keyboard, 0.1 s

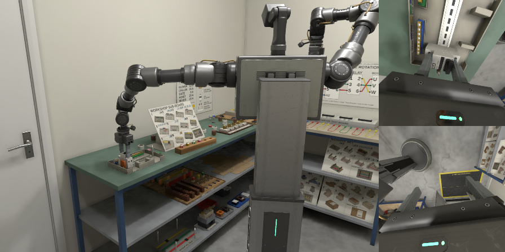R 689 104 1626, 0 100 0, 54 0 84, 110. L -366 557 1516, 0 100 0, 76 0 -65, 44. Base. Camera 635, 0 25 97, 100 1 0

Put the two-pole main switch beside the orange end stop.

L> d1 f4 x10
